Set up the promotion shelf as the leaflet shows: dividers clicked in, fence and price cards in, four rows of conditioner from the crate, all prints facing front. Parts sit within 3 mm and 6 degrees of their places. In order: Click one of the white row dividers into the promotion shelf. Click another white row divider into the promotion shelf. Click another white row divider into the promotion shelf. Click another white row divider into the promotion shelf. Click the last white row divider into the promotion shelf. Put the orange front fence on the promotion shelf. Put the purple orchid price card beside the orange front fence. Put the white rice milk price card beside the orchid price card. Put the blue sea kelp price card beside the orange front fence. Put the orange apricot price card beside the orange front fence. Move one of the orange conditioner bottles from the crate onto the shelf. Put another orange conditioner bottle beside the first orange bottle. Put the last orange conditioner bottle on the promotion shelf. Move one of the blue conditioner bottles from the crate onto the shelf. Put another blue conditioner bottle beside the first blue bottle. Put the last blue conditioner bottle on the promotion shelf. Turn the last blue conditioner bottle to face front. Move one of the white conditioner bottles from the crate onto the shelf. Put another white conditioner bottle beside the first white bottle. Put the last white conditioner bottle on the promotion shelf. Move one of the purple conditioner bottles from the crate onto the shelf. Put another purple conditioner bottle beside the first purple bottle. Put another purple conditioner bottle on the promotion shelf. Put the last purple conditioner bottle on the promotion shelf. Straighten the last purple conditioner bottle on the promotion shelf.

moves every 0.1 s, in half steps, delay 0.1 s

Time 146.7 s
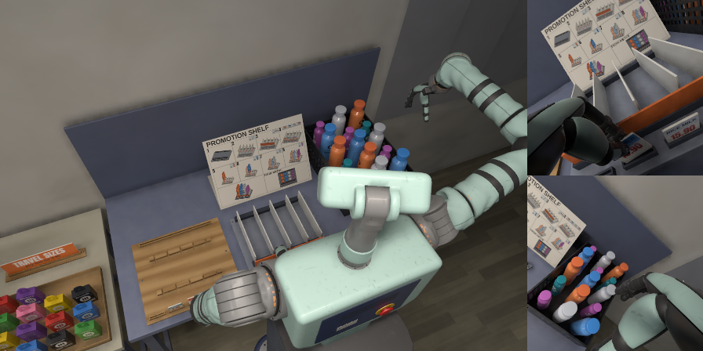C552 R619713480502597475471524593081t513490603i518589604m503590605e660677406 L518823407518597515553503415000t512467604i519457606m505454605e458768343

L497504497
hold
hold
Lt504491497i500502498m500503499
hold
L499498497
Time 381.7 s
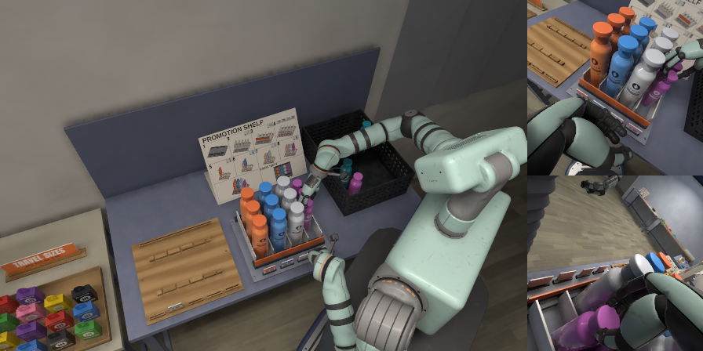C552 R538792448500600500429500430026t512520604i520558605m504559605e620727480 L548779392560561552579445473013t513473604i520448606m506448605e560774298

hold
hold
R501492498
R503488499500498500500
R501488498
R501492496500498500500
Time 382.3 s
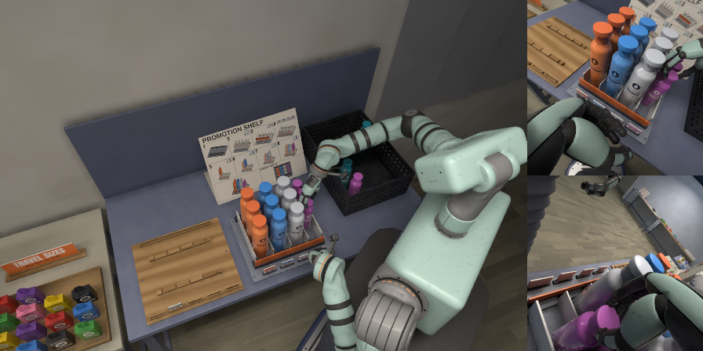C552 R538792448500600500429500429026t512520604i520558605m504559605e621726480 L548779392560561552579445473013t513473604i520448606m506448605e560774298

R501496496500496500500
R501500496
R501502496
R501504498
hold
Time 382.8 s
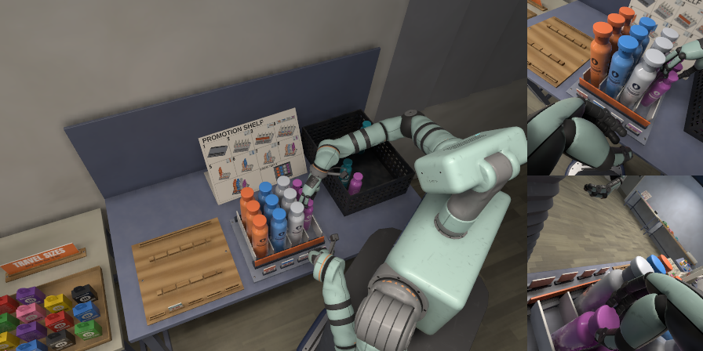C552 R538792448500600500431500428026t512520604i520558605m504559605e620727480 L548779392560561552579445473013t513473604i520448606m506448605e560774298

hold
Rt501518495i498491498m501491497
Rt500506499i499497499m500497499
Rt500499500i500501500m500501500
Rt500499500
Rt500499500i500502500m500502500
R501500496t500498500i500503500m500502500
Rt501494500i500506500m500506500
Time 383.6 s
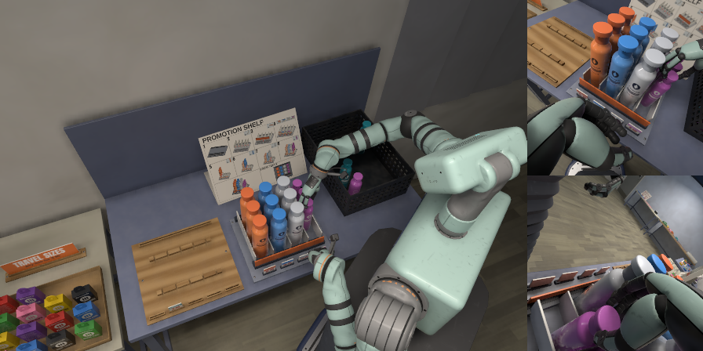C552 R538792448500600500431500428031t511517604i520560605m504561605e620727480 L548779392560561552579445473013t513473604i520448606m506448605e560774298

R501498498t501493500i500507501m500508500
Rt501495500i500504500m501505500
Rt501498500i500502500
R501494498m501499500
R501484498t500501500
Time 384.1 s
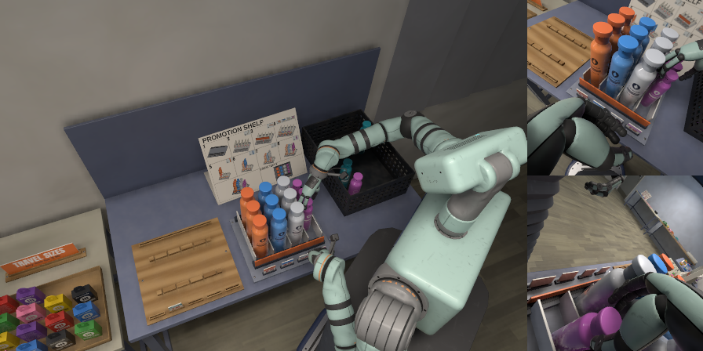C552 R538793448500600500431500428044t512511604i520566605m505568605e620727480 L548779392560561552579445473013t513473604i520448606m506448605e560774298

R501468498e501476511
R501444498e502466513
R503426497e506460514
R513422504
R525432512
